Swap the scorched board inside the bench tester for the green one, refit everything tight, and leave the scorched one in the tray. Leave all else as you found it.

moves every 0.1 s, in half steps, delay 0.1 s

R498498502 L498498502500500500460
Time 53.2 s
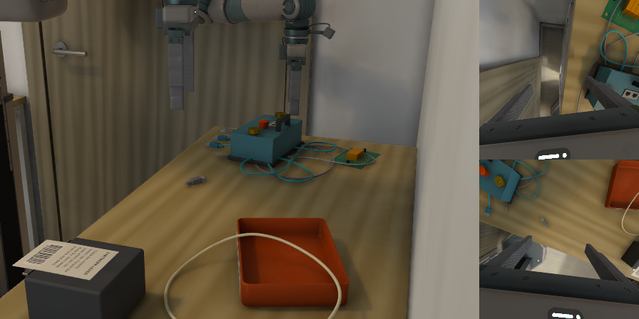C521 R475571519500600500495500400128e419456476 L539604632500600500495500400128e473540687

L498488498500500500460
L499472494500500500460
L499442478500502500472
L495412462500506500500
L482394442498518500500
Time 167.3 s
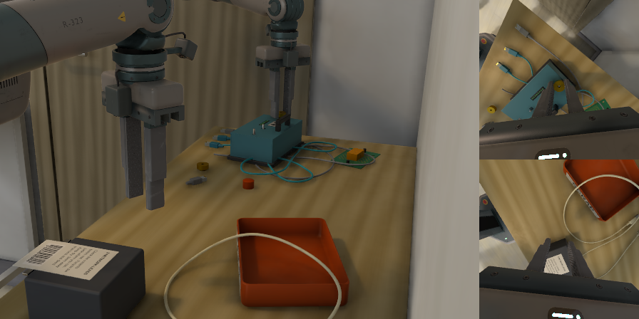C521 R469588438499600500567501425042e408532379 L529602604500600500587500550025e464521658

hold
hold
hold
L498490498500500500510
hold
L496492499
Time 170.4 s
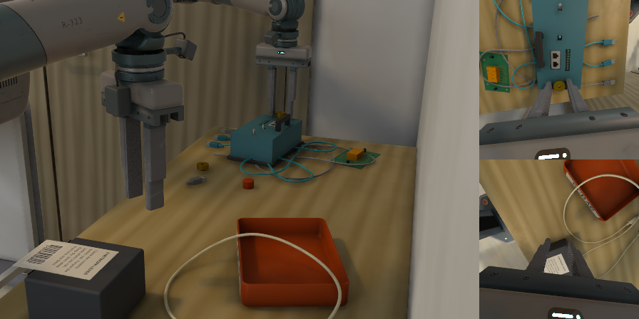C521 R469588438499600500567501425042e408532379 L529601603500600500408500540035e464524658

L496498499500636500500
L498498498500636498500
L498498498500636500500
L498498500500634500500e505500495
L496498501500610500500
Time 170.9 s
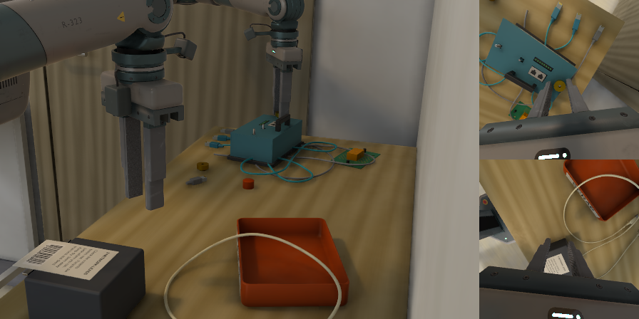C521 R469588438499600500567501425042e408532379 L529601603500600500473500596035e464525659

L498498500500570500500
hold
L498496498
L496496499500500500495
hold
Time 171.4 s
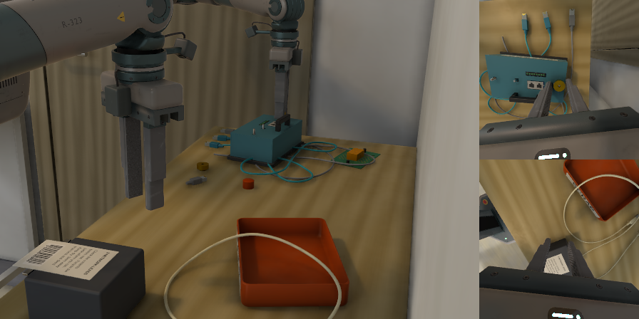C521 R469588438499600500567501425042e408532379 L529602603500600500523500597035e464524659

L496498499500500500495
L498498498
L498498498500500500495
hold
L498498498500500500495
L498498498500500500504
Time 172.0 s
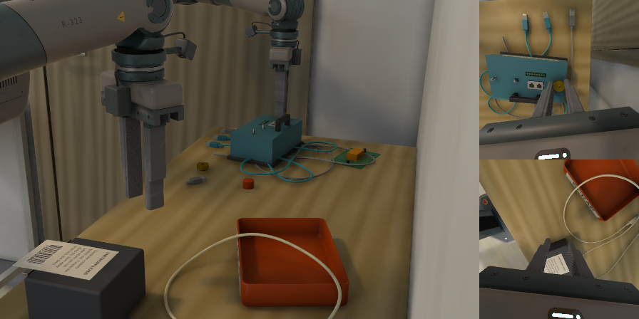C521 R468588438499600500567501425042e408532379 L529601603500600500523500597025e464525659

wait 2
L498498498500456500500
L498496498500412498500
L498496498500378498500e502496498
L498496498500370498500
L498496498500366498500
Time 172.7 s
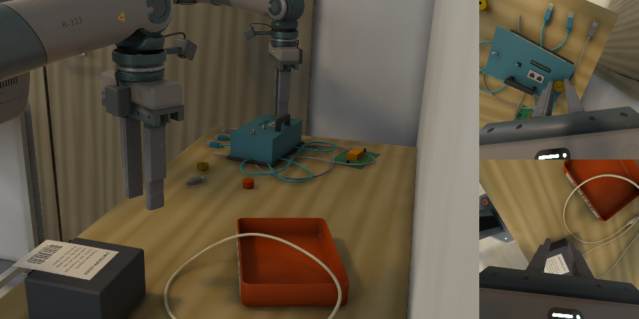C521 R469588438499600500567501425042e408532379 L529601603500600500475500597025e464525659

L498496498500366498500e503494496
L498496498500364500500
L498496498500366500500
L498496498500366500500e503492496
L498494498500366500500
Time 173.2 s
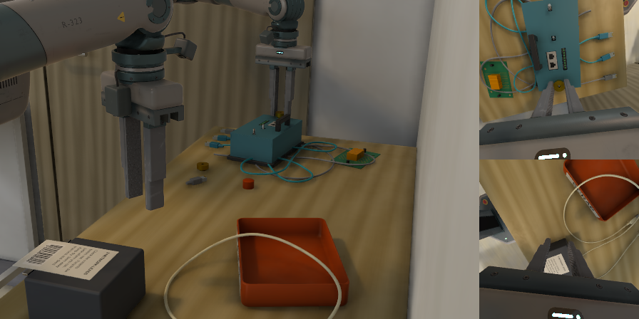C521 R469588438499600500567501425042e408533379 L529601603500600500409500542025e464524659

L498494498500364500500
L498494498500364500500
L498494498502364500500e503494496
L498494498502366500500
L498494498502366500500
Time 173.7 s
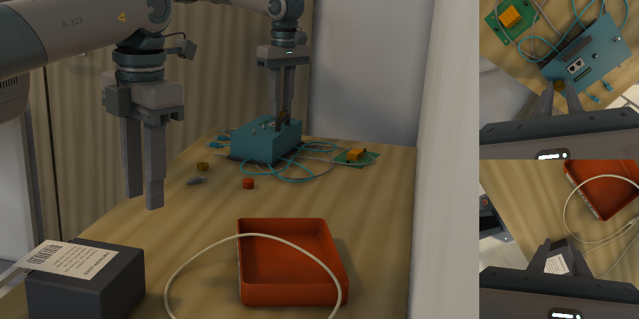C521 R469588438499600500567501425042e408532379 L529601603500600500420500440025e464523659

L498494498500366500500e503492496
L498494498500364500500
L498494498500364500500
L496492499500364500500
L496492499500366500500e503494496
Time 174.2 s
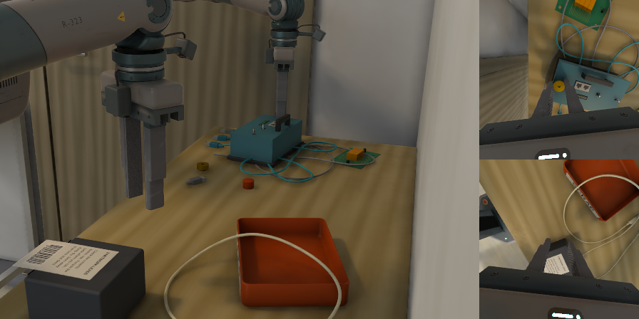C521 R469588438499600500567501425042e408532379 L529601603500600500505500400025e464522658

L496492499500366500500e505490493
L496492499500366500500
L496492499500364500500
L498492498500364500500
L498492498500364500500e505490493
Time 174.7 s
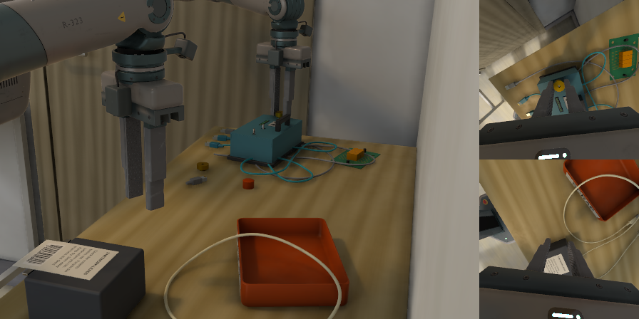C521 R469588438499600500567501425042e408532379 L529601603500600500580500440025e464522658

L498492498500366500500
L498492498500366500500
L498490498500372500500
L496490499500408500500
L496490499500450500500
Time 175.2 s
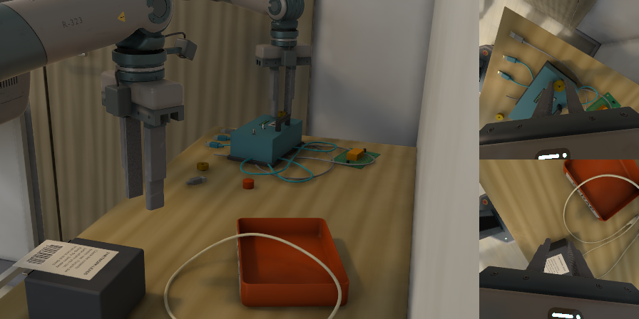C521 R469588438499600500567501425042e408532379 L529601603500600500591500541025e464521658

hold
hold
hold
hold
L496492499500500500510
hold
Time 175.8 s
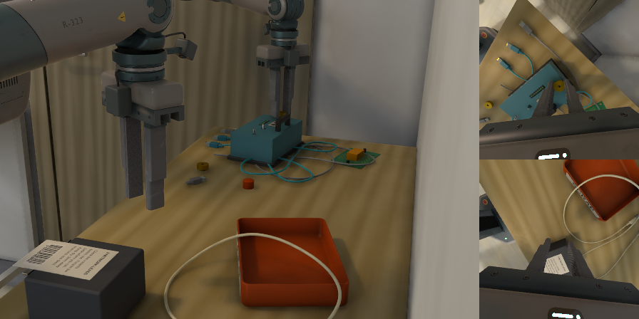C521 R469588438499600500567501425042e408532379 L529601603500600500585500553025e464521658

hold
L498500500
L498500500500524500500
L498498498500566500500e505492493
L496498499502604500500
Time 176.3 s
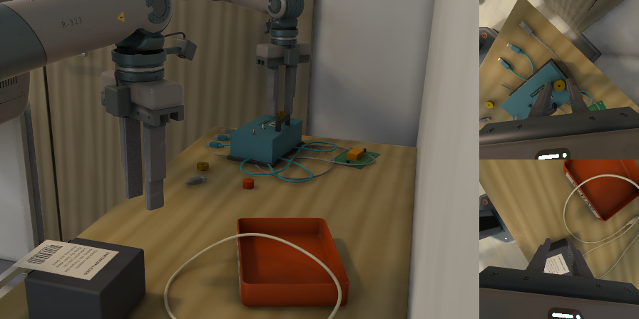C521 R468588438499600500567501425042e408532379 L529600603500600500585500552035e464521658

L498496498502624500500
L498498498500632500500
L498498500500634500500e505502495
L498498500500636500500
L496498501500636500500
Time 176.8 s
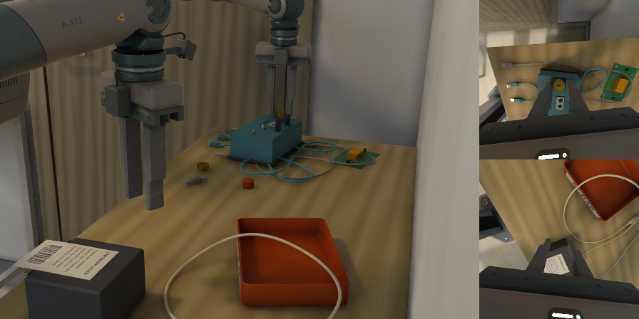C521 R468588438499600500567501425042e408532379 L529601603500600500598500479035e464522658

L496498499500634500500
L496498499500634500500e505502495
L498498498500634500500
L498498500502636500500
L498498500502636500500e505500495
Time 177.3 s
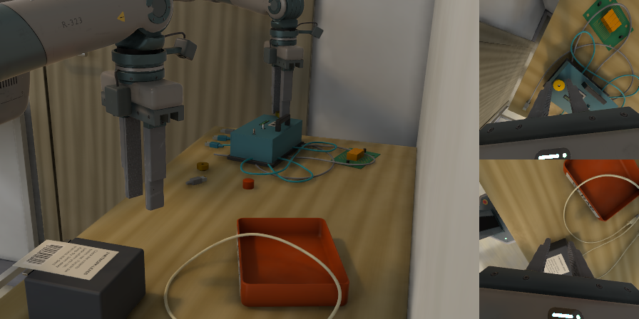C521 R469588438499600500567501425042e408532379 L529601603500600500527500404035e464522659

L498498500500636500500
L498498498500634500500
L498498498500634500500e507500493
L498498498500634500500
L498496498500636500500
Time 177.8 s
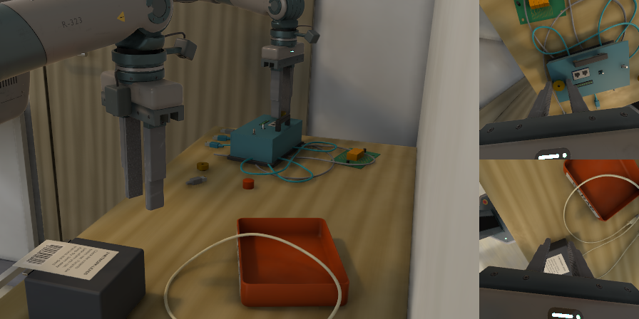C521 R469588438499600500567501425042e408532379 L529601603500600500435500424035e464523658

L498496498500636500500e505502495
L498498500500636500500
L496498501500634500500
L496498501500634500500e502498498
L498498498500634498500
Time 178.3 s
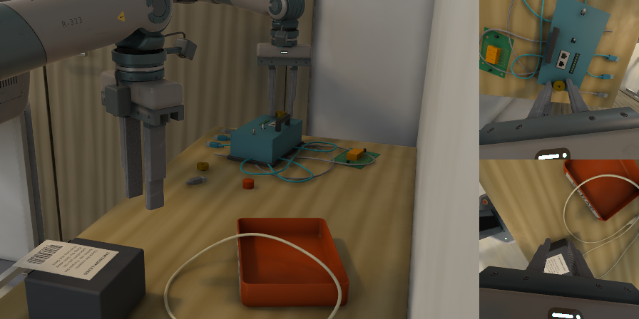C521 R469587438499600500567501425042e408532379 L529601603499600500400499502035e464524658

L498498498500636498500
L498498498500636500500
L496498499500634500500e505500495
L498498498500634500500
L498498498500634500500
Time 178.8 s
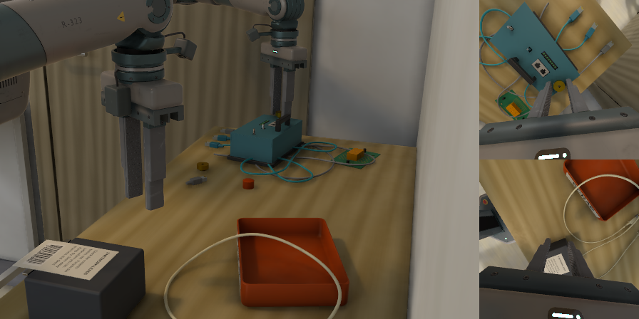C521 R468588438499600500567501425042e408532379 L529601603500600500446500584035e464524659

L498498498500612500500
L496498501500570500500
hold
hold
L498496498500502500495
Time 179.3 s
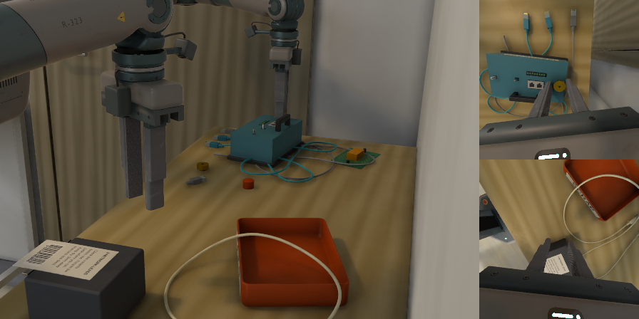C521 R469588438499600500567501425042e408532379 L529601603500600500522500598035e464525659

hold
L498496498500500500495
hold
L498498498500500500495
hold
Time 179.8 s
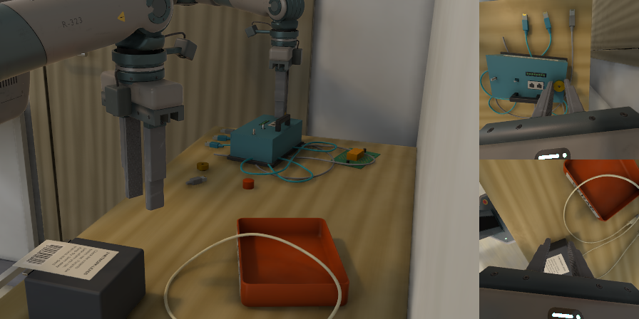C521 R469588438499600500567501425042e408532379 L529601603500600500523500597025e464525659

L498498498500500500495
L498498498500500500504
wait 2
L498496498500456500500e503492496
L498496498500412500500
L498496498500378498500
L498496498500368498500e503494496
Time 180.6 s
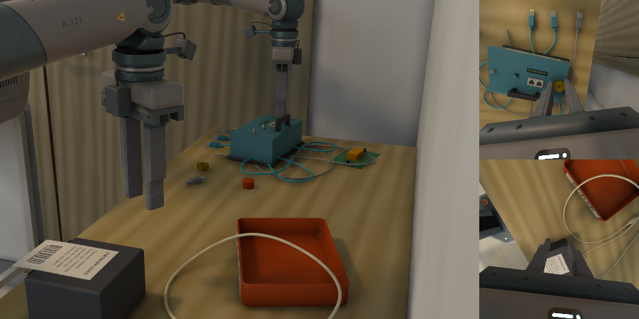C521 R469588438499600500567501425042e408532379 L529601603500600500503500600025e464524659

L498496498500366500500
L498496498500366500500
L498496498500366500500
L498496500500366500500e503492496
L498494500500364500500
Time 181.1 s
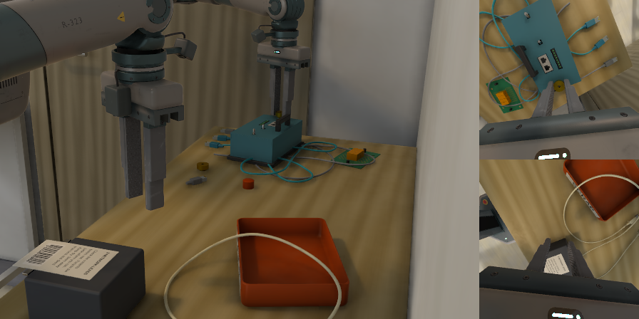C521 R469588438499600500567501425042e408532379 L529601603500600500426500567025e464524659

L498494500502364500500
L496494501502364500500
L496494501500366500500e507496493
L496494499500366500500
L496494499500364500500
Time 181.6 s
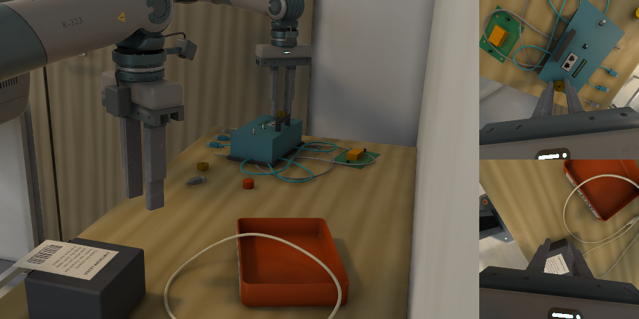C521 R469588438499600500567501425042e408532379 L529601603500600500403500475025e464524659

L496494499500364500500e503494496
L496494499500364500500
L496494499500366500500
L498494498500366500500e509494491
L496492499500366500500
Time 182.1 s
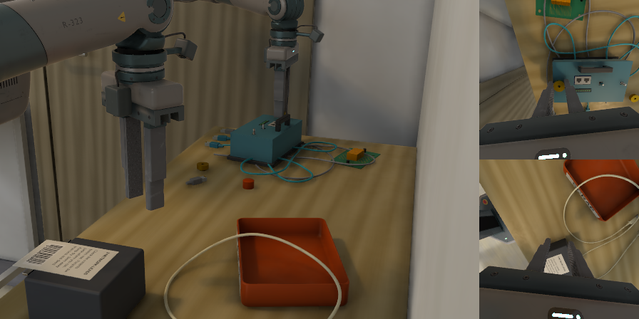C521 R469588438499600500567501425042e408532379 L529601603500600500467500406025e464523659

L496492499500364500500
L496492499500364500500e505490493
L498492498500364500500
L498494498500366500500
L498498498500366500500
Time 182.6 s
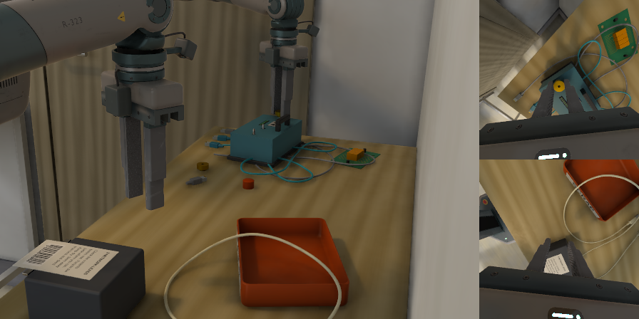C521 R468588438499600500567501425042e408532379 L529600603500600500568500426025e464521658

L498498498500366500500e503494496
L498498498500364500500
L498496498500364498500
L498496498500372498500
L498496498500408498500
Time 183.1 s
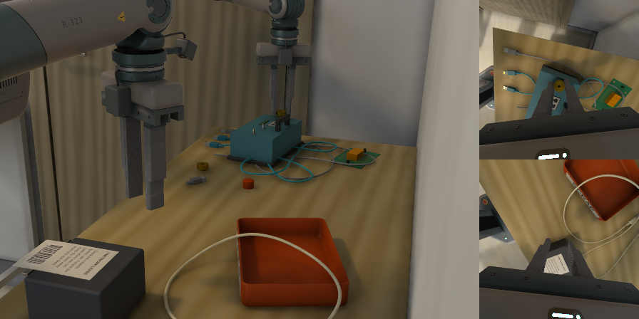C521 R469588438499600500567501425042e408532379 L529601603500600500599500515025e464521658

hold
L498496498500482500500
hold
hold
hold
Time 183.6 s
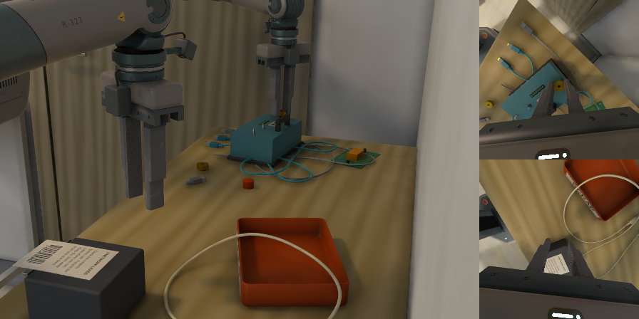C521 R469588438499600500567501425042e408532379 L529600603500600500585500553025e464521658

L498482498e501488496
L499466494500502500500
L508448471500512500500
L520440441500522500500
L533444413500534500500
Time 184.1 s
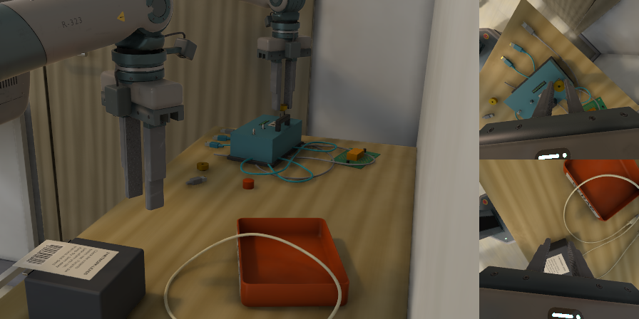C521 R468587438499600500567500425042e408533379 L530595601500600500586500550025e465519657

L540454394500542500500
L543480385500548500500e570470404
L545502383500550498500e569484400
L543528385500550498500e567494396
L542544388500548498500
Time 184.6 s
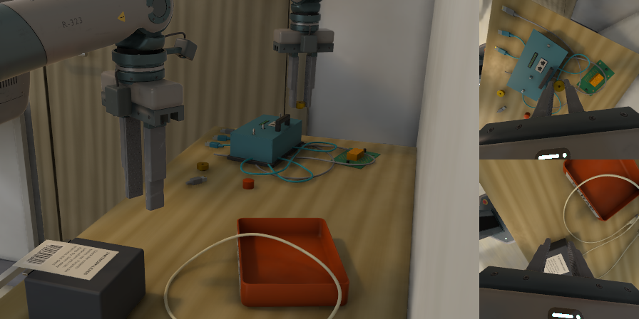C521 R469588437499600500567501425042e408532379 L538589582499600501597500524025e477512641

L542554390498548498500
L542558392498548498500
L542558392498550498500
L542558392500550498500
L542558392500550498500
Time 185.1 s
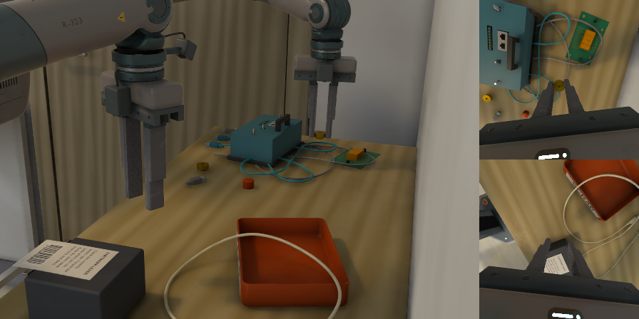C521 R469588438499600500567500425042e408532379 L548602556499600500599501485025e490516619

L540558394500548498500e538546378
L534564409500540498500e530548389
L525566430500530498500e522550408
L515558460500518498500e514546440
L506542483e508532467
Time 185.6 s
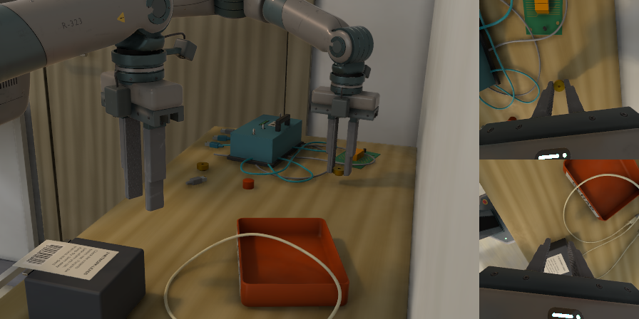C521 R468588437499600500567501425042e408532379 L556615537499600501590501457025e497526597

hold
L498508500
hold
hold
hold
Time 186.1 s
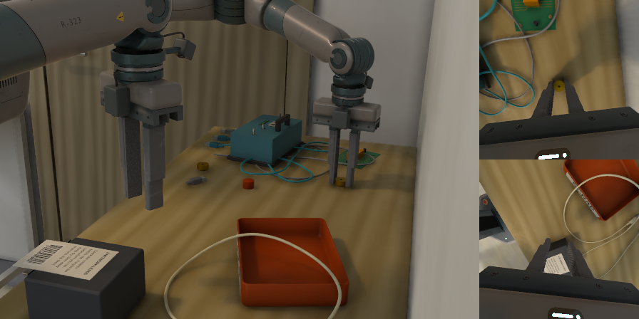C521 R468588438499600500567501425042e408532379 L557619535500600500589500455025e498529593

L498502502500500500517
hold
hold
hold
L496486501
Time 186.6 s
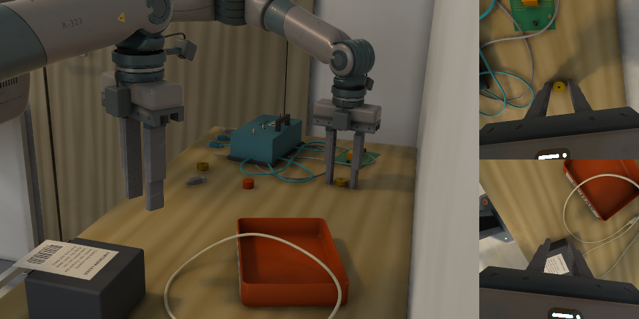C521 R469588437499600500567501425042e408532379 L557620535500600500589500454042e498529593

L496472501
L490452513
L476432535
L460424564500500500495
L443426588e471452603
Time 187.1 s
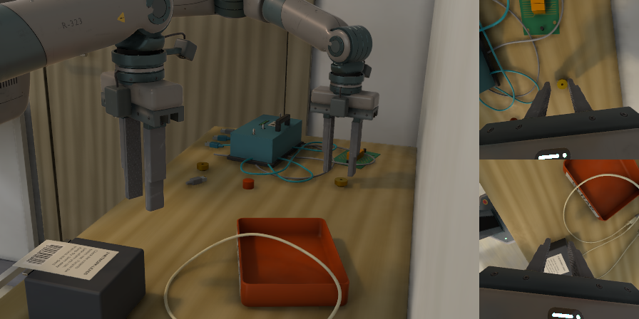C521 R469588437499600500567501425042e408532379 L555612538500600501589500454041e497525597

L435432601500500502495e463458614
L432434608e455462617
L432436608500500502495e450468613
L432438608e444474612
L430446608e441482607
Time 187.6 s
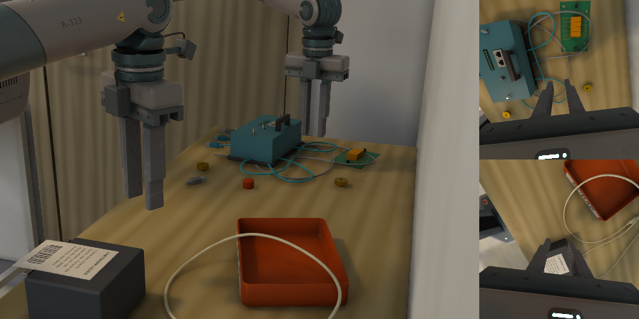C521 R468588438499600500567501425042e408532379 L542598559501600500589499454027e489516622

L430462608
L436478597
L450494577
L466500551
hold
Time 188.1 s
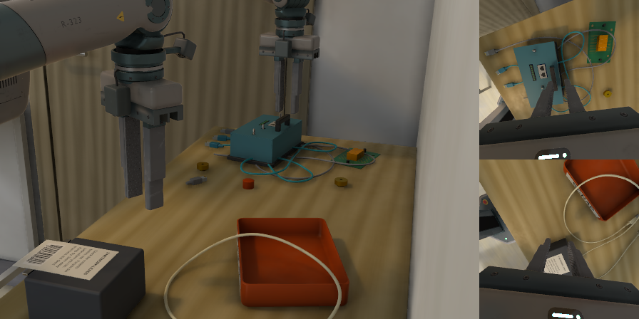C521 R468587438499600500567501425042e408532379 L530592578501600500589499454027e476515644

hold
hold
hold
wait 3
L498498500
hold
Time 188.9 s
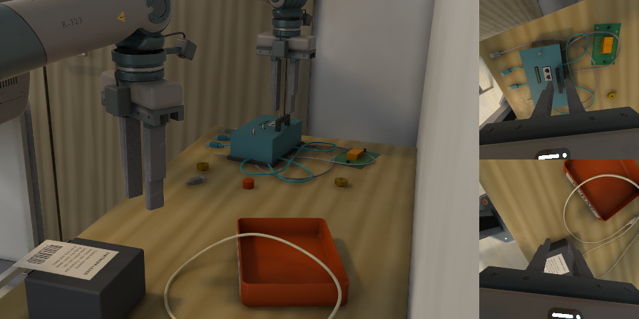C521 R469588438499600500567501425042e408532379 L528592582500600501589500454027e474516646

hold
L498516500
L498532502
L498544502
L498544500
L496530501
hold
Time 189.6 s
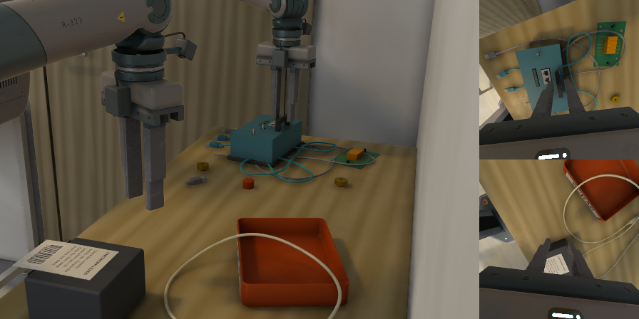C521 R469588438499600500567501425042e408532379 L529599582500600501589500454027e474518646

hold
L498498500500500500473
hold
hold
hold
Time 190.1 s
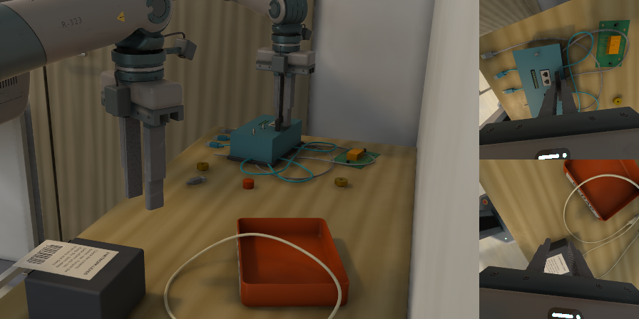C521 R468588438499600500567501425042e408532379 L528601582500600500589500454010e474519647

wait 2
L498488498
L498474498
L498448498e497476496
L496426499e496468497
R496498499 L496408499e495464495
L496408499e497470494
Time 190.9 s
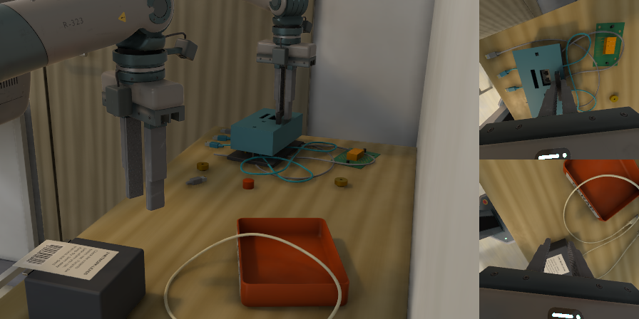C521 R469588438499600500567501425042e408532379 L529595582500600500589500454010e474517647

L498422498e499474492
L498444498e501480492
L498468498e503488492
Le503494494
hold
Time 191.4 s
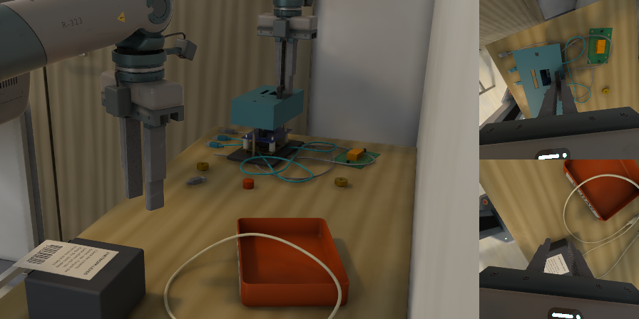C521 R469588438499600500567501425042e408532379 L529581582500600500589500454010e472512647

L496494499
hold
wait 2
L500492484500502500500
L501488466500504502500
L507480432500508502500
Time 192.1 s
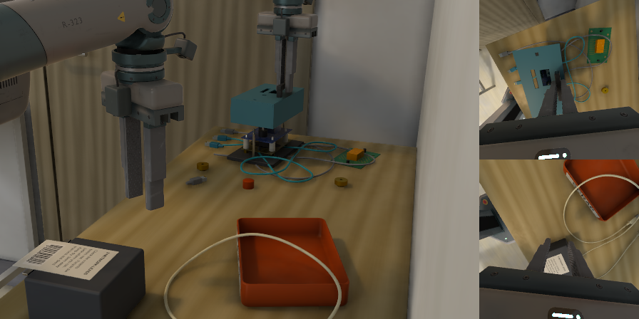C521 R469588438499600500567501425042e408532379 L529580581500600500589500454010e473511646

L511472404500512500500
L514470379500516500500e552468404
L513474369500518500500e552466392
L513494367500518500500
L513516369500518500500
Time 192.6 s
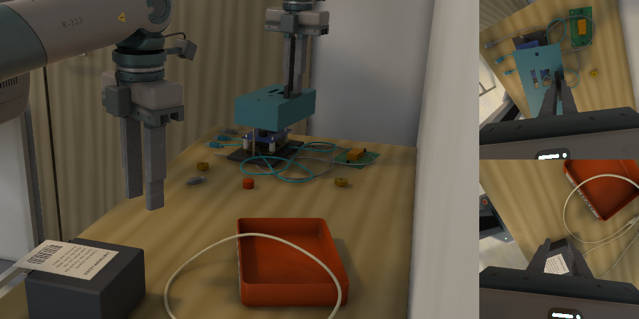C521 R469588437499600500567501425042e408532379 L532576559499600500584501446010e481506631

L515534371500518500500
L515542373500518500500
L516546375500516498500e541520382
L513546373500516498500e535524380
L513546373500518500500e530530375
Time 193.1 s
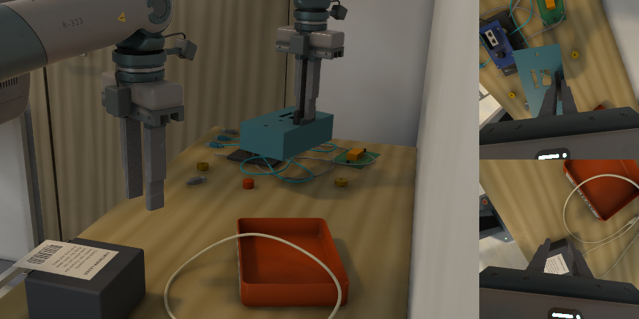C521 R469588437499600500567501425042e408532379 L536584532500600500576501435010e491507608

L513546373500518500500e527536367
L514546375500518500500e520538364
L514548379500516500500e511540369
L511554400500514500500
L507558429500510498500
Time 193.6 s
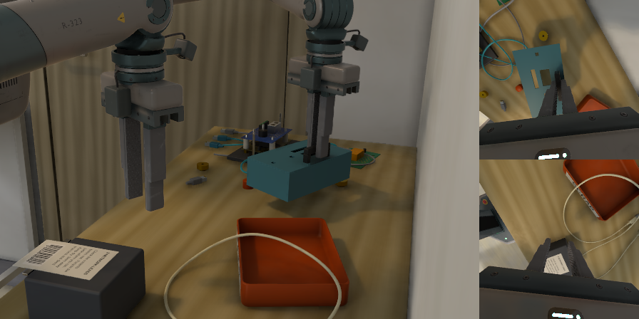C521 R469588437499600500567501425042e408532379 L539595506499600500568501426010e496514581

L503548461
L500534486
L500516498
hold
hold
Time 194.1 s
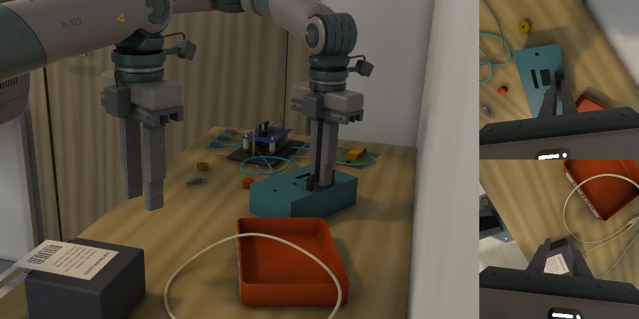C521 R468588437499600500567501425042e408532379 L540604498500600500565500424010e497520571

L498498502
hold
hold
L499500504500500500517
hold
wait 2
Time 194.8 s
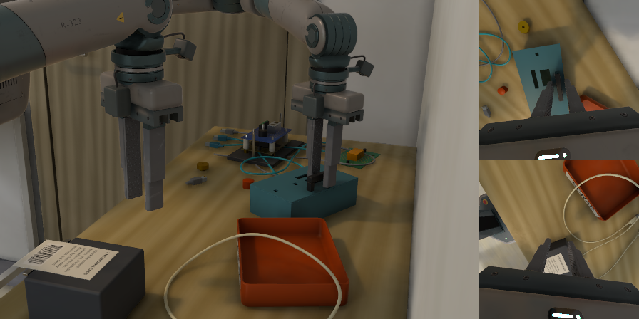C521 R468588437499600500567501425042e408532379 L540604499500600500565500424027e497521571

L498490500
L498474500
L495448511500502500500
L492426527500508500500
L486430560500518500531e496460559
